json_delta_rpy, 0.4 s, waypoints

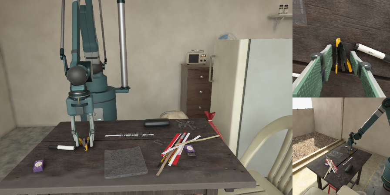R 717 87 32, 0 0 -100, 18 -98 0, 50. Camera 1593 365 474, -96 2 -27, 2 100 -2

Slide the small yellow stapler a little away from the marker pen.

{"arm": {"position": {"x": 0.0, "y": 0.0, "z": 0.1}, "grip": 0.10}}
